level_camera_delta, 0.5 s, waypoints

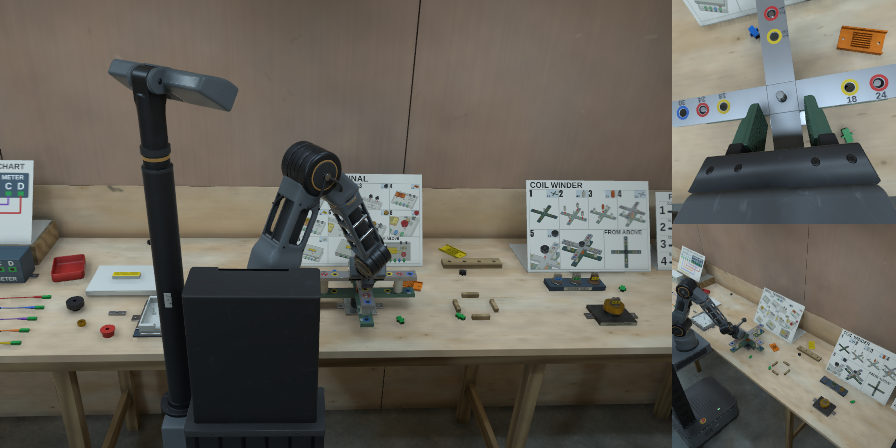R 108 856 1381, -5 71 70, 100 0 7, 48. Base. Camera 978, 2 45 89, 100 -4 0

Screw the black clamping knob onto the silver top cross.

R490462500500501494500 B500500500
